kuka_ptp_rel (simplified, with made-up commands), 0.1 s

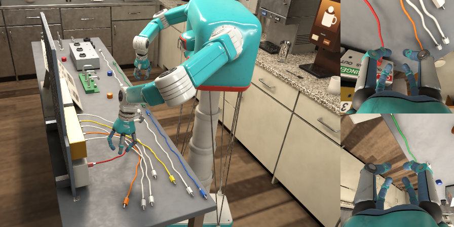R joints 43 56 -68 118 58 -95 127, 330 -293 133, -5 -23 -97, 56 -81 16, 37, tips 0 -25 123, 26 0 123, 0 25 123, -25 0 123. L joints 59 68 -90 113 56 -66 70, 400 360 131, 16 18 -97, -99 -2 -17, 37, tips 0 25 123, 25 0 123, 0 -25 123, -25 0 123. Torso joints 640. Base. Camera 306 1314 881, -8 -85 -52, -100 5 6

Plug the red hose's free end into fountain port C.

R: PTP_REL {A1 -0.04, A2 0.04, A3 -0.01, A4 0.23, A5 -0.06, A6 -0.07, A7 0.18}
R: GRIP(37.1)
L: PTP_REL {A1 -0.04, A2 0.14, A3 -0.01, A4 0.22, A5 -0.12, A6 0.01, A7 0.12}
L: GRIP(37.6)
SET_base({forward 0.0, left -0.7, turn_left 0.79})
